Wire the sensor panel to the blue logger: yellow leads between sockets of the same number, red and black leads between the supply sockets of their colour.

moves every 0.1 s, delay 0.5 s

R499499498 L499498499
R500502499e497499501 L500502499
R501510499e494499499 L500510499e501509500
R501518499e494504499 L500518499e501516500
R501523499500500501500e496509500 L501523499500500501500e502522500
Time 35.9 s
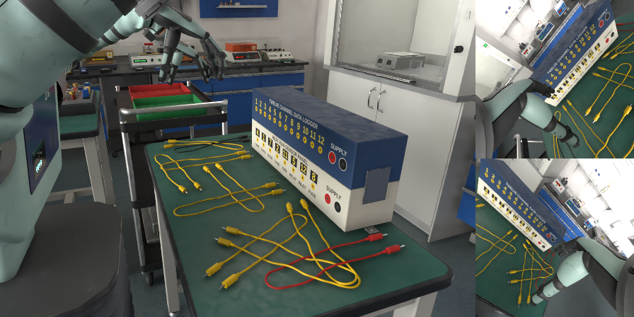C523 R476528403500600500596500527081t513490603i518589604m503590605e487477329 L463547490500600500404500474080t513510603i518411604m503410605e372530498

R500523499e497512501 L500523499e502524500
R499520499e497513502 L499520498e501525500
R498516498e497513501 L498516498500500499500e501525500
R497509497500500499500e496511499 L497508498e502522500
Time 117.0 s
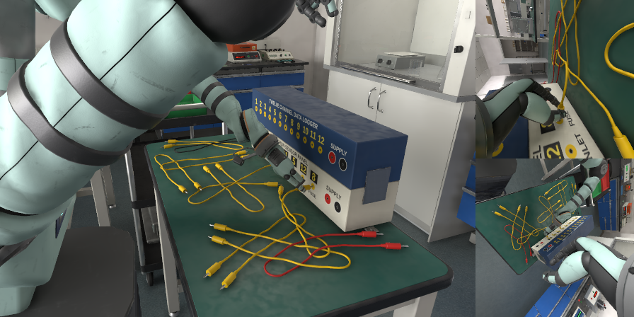C523 R526504374554580475476544587008t513524605i513554605m506537563e495495307 L535603440564575517468505595001t514470604i514450606m505463553e448533489

Lt500501500i500499500
L502499500t499501500i500499500
Lt499502500i500499500
Lt499502500i500498500
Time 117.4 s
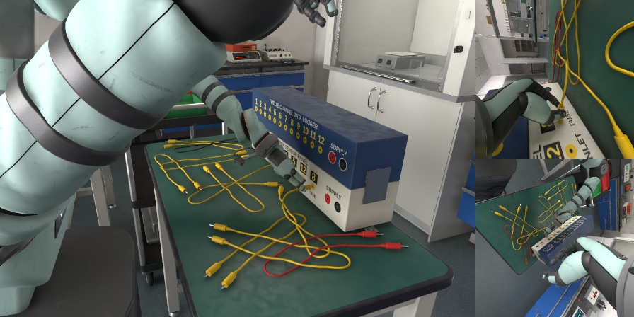C523 R526504374554580475476544587008t513525605i513554605m506537563e495495307 L535603440564575517468506595001t514470604i514450606m505463553e449532489

Lt500506500i500495500m500500501
Lt499506500i499494500m500501505
Lt499505500i499496499m500501506
Lm500501506
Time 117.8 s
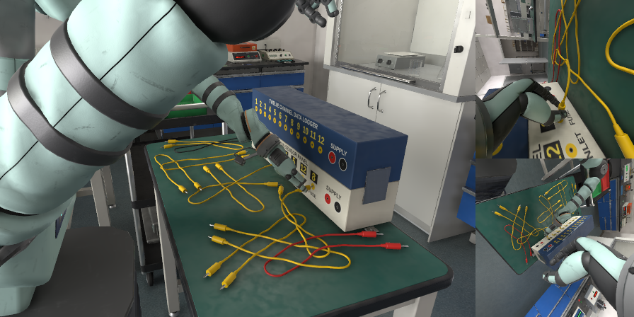C523 R526504374554580475476544587008t513525605i513554605m506537563e495495307 L536603440564575517468505595003t515471605i514448606m505463553e449532489

Lm500500504
Lt499501500m500500502
Lm500500502
hold
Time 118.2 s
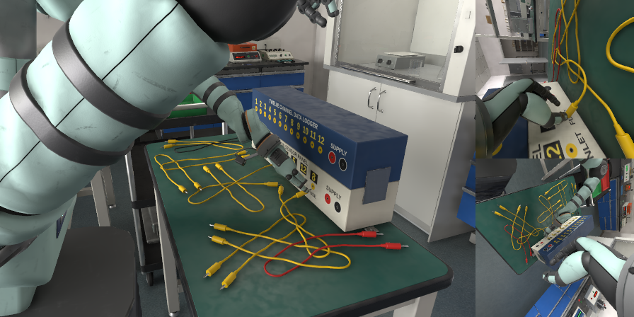C523 R526504374554580475476544587008t513524605i513554605m506537563e495495307 L536603440564575517468505595010t514476605i514444606m505463555e449533489

hold
Lm500499501
hold
L498499498500498500500
L496500497500495500500
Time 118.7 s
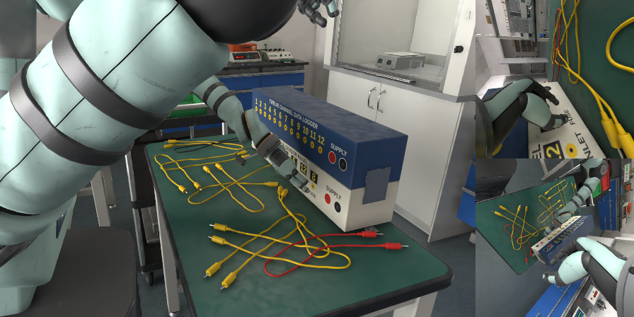C523 R526504374554580475476544587008t513525605i513554605m506537563e495495307 L536603440564575517468505595013t513479605i513442605m505464562e449533489

L494501497500494499500
L494501497501493499500
L495501497500493500500
L496500497500494499500
L497499498
hold
